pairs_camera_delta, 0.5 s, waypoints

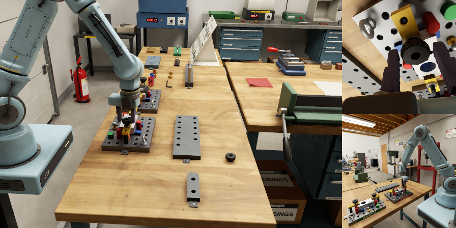R -140 19 1071, -1 89 46, -96 -13 23, 41. Base. Camera 600, 2 -89 -45

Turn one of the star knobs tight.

position x=-6 y=-10 z=+19 rotation rx=+0.9 ry=-58.0 rz=-29.9 | base forward=+0 left=+0 turn_left=+0.0
